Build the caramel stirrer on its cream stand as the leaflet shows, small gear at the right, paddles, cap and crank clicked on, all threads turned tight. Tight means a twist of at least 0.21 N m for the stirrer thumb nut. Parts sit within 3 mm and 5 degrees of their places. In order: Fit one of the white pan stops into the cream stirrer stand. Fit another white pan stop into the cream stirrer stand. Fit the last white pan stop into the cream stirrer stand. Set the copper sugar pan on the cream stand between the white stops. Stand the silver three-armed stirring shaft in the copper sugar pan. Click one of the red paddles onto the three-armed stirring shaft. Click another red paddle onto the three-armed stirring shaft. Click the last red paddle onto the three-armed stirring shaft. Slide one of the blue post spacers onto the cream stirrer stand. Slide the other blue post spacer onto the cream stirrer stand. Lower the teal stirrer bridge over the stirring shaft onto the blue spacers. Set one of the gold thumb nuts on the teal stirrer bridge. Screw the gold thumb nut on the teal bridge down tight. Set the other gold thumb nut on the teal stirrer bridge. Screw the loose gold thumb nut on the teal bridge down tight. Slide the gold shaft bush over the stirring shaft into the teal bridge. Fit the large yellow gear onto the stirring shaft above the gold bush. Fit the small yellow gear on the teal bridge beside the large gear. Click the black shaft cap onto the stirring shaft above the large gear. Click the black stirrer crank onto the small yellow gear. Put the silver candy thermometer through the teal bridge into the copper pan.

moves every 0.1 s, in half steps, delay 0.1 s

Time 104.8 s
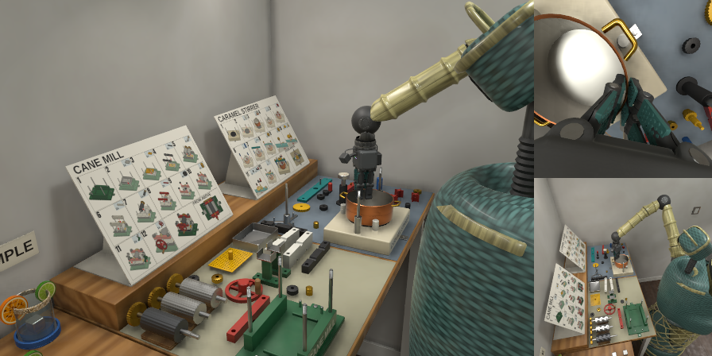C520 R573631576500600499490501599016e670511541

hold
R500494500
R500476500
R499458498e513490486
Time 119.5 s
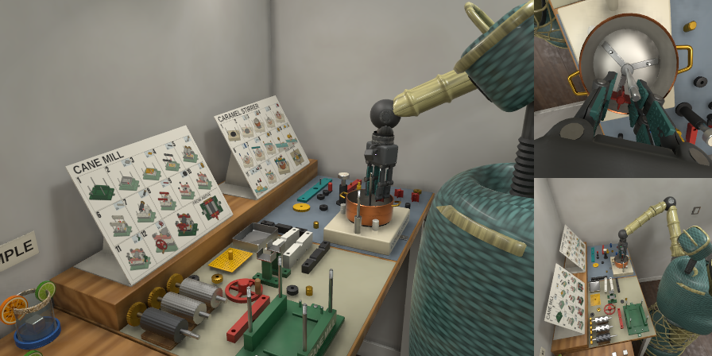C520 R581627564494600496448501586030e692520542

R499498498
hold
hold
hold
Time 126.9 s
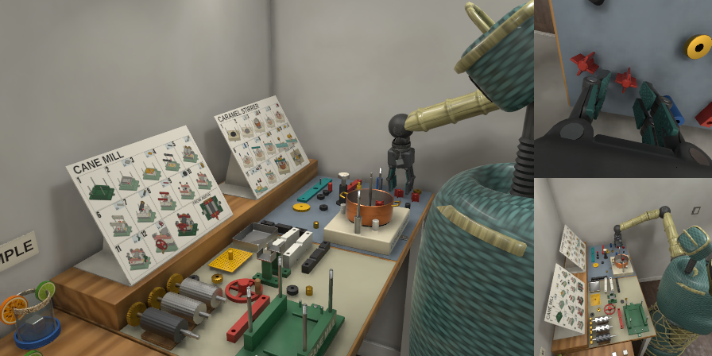C520 R619647630509599512418500557047e703547555

R499498498500500500460
R499500498500500500460
R499498498500500500460
R499498498500500500490
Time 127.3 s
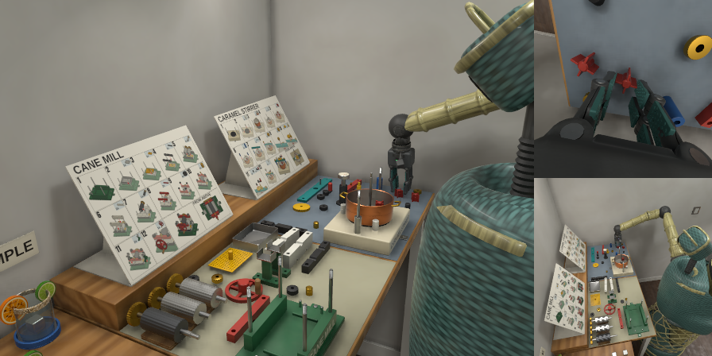C520 R619647629509599513418500557031e703547555

R497496499500500500490e504504500
R498478501500500500490e507500496
R500454500e508488489
R499426498e509478484
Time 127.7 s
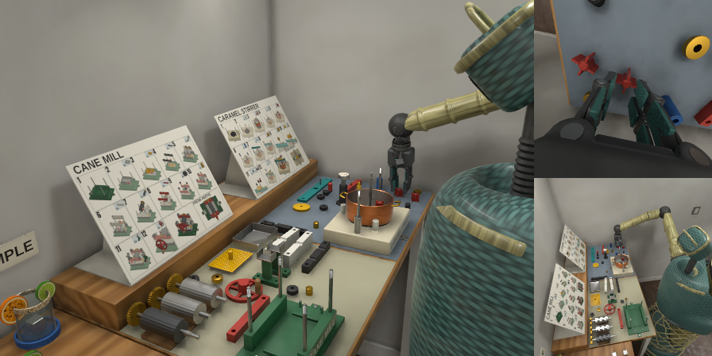C520 R618644630509599512418500557030e705546554

R499408498e507472480
R499398498e506468477
R497396499500498500500e504470478
R495394496500492500500e502470478
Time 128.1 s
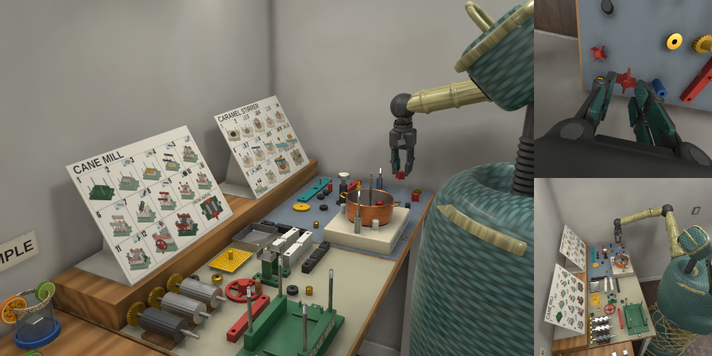C520 R619624629508599513418500557030e706540549

R494394489500488500500e502470478
R489402483500488500500e500472479
R486410478499488498500e498474480
R482420471499488498500e497474481
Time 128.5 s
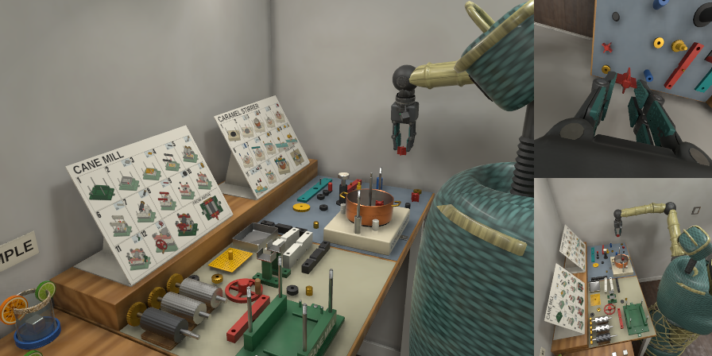C520 R617604628507599514414499551030e707535546

R479428466500488500500e498474480
R476440456500488500500e498476480
R471450450500490500500e499478482
R467462443500490500500e499480485
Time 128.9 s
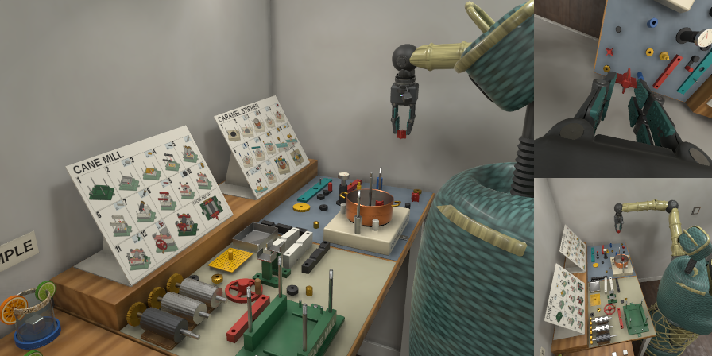C520 R613588620506599514410500543030e707530541

R463472436500488500500e499482485
R457482425500488500500e497484486
R454490418498488501500e495482487
R449496414498486501500e498498501
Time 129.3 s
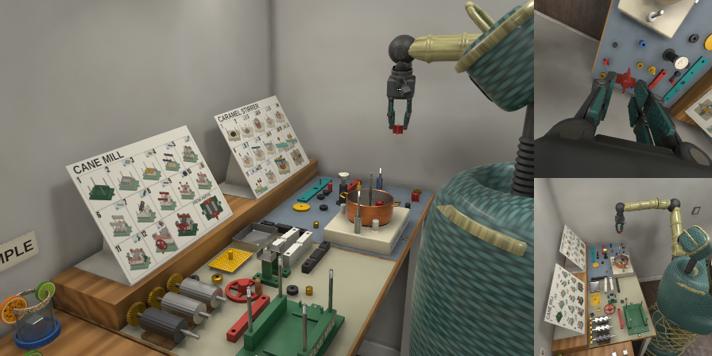C520 R605582606506599516406500535030e707525538

R446498409498486501500e498512513
R448502408498486501500e491506509
R448502408498484501500e488510516
R449502409498484501500e483506516
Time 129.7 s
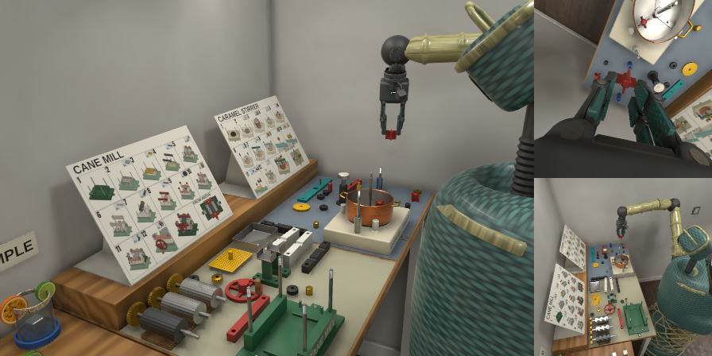C520 R593581584504599516403500524030e705526539

R454510418498486501500e479494507
R458520427498488501500e476486502
R462530434498490501500e477488503
R467540443498490501500e477494508
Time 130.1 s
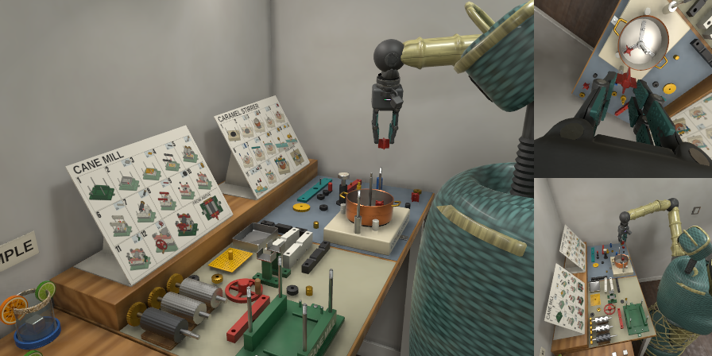C520 R584584569502599517401500515030e701524540

R471550450498488501500e479498511
R475562459498488501500e479504516
R479572466498488501500e478510519
R485582476500488500500e481516524
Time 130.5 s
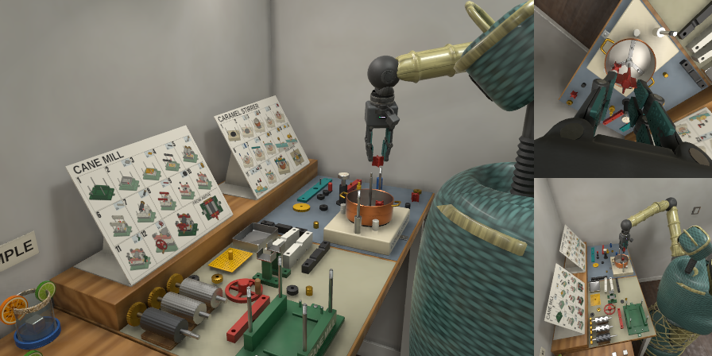C520 R578594558501599516400500506030e696523542

R490590482500488500500e483520527
R494594489498492501500e483522527
R497592495e483524527
R499576498500498500500e486520524
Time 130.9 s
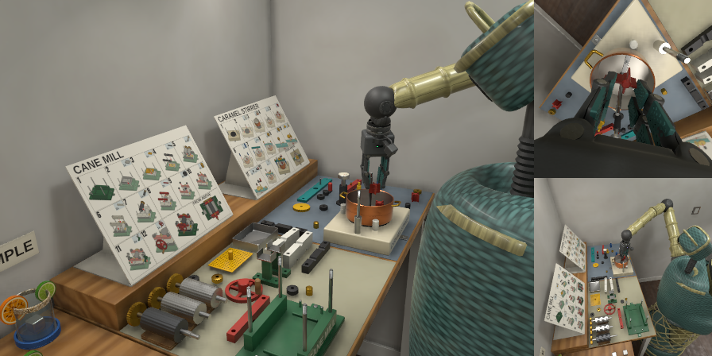C520 R575614553500599516400500498030e692526547

R499554498e489514517
R501528497
hold
hold
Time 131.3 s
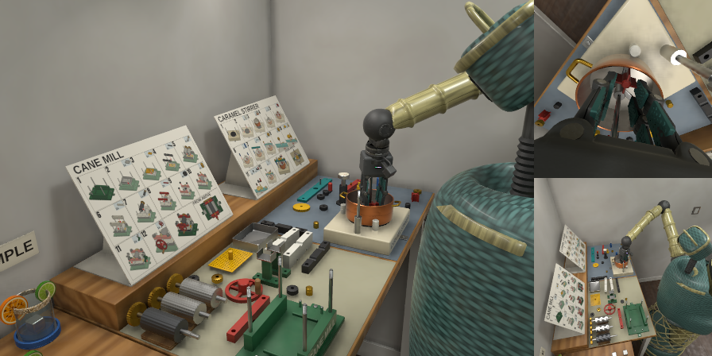C520 R575626553500599516400500497030e689530551

hold
R498504501
R499510503
R501514502
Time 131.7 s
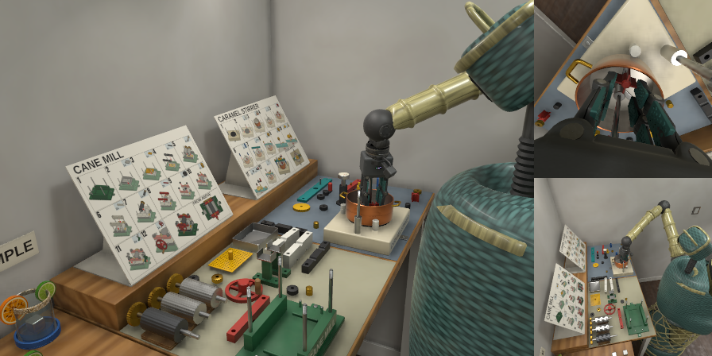C520 R575627553500599516400500497030e689530551

R500516500
R500518500
R499518498
R499520498
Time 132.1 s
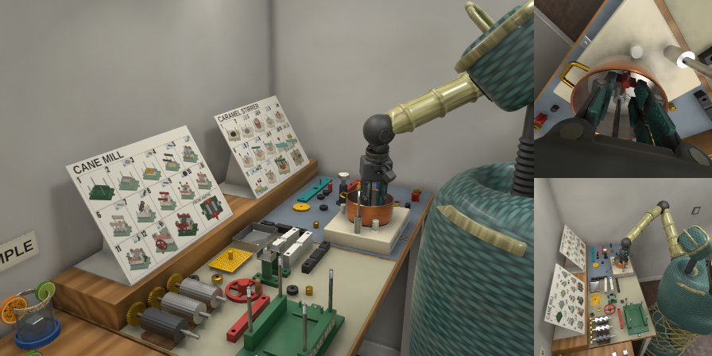C520 R575631554500599516400500497030e687531553

R500522500
R500528500e495512512
R500534500e493516513
R500536500
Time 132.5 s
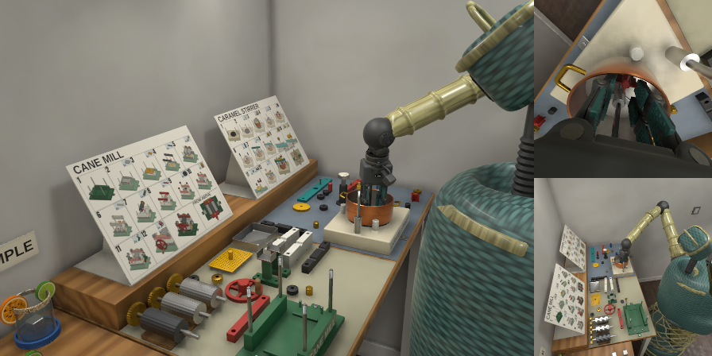C520 R575632553499599516400500497031e687532554

R500528500
R500518500
R500506500
R500500500
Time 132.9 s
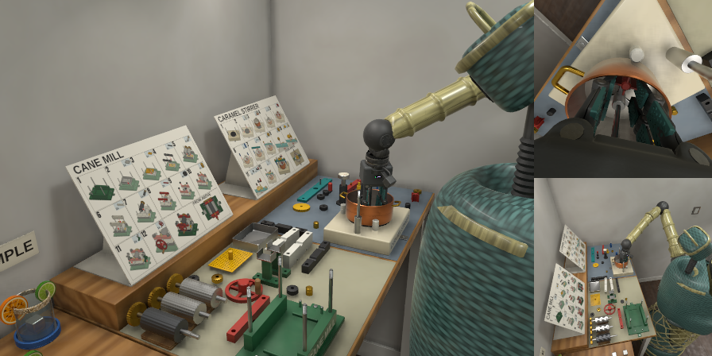C520 R575633553499599516400500497030e687531553

R498496501
R500494500500500500500
hold
hold
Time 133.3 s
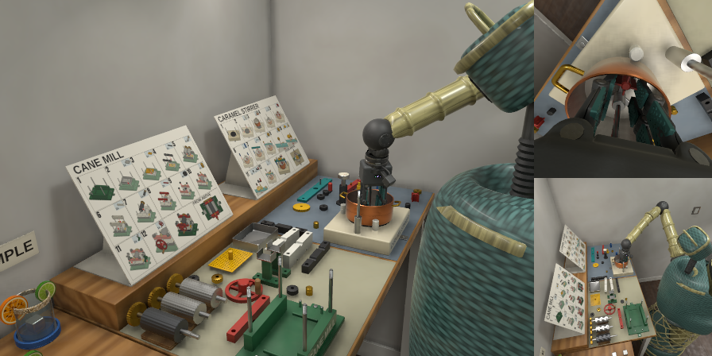C520 R575633554499599515400500497030e687531553

hold
R498498501500500500510
R500498500500500500506
hold
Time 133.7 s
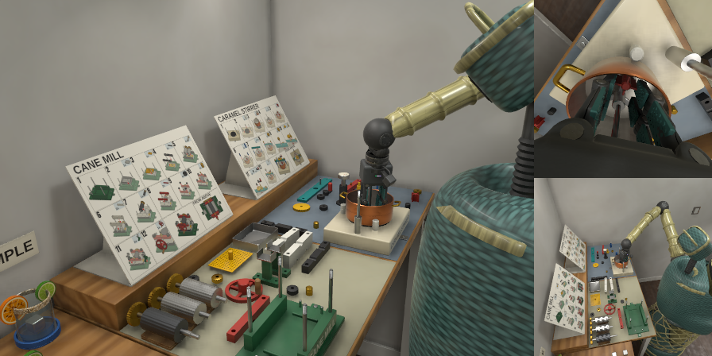C520 R575632554499599515400500497041e687531553

R499500498
R497496499
R499478498
R500454500500500500510e515492490
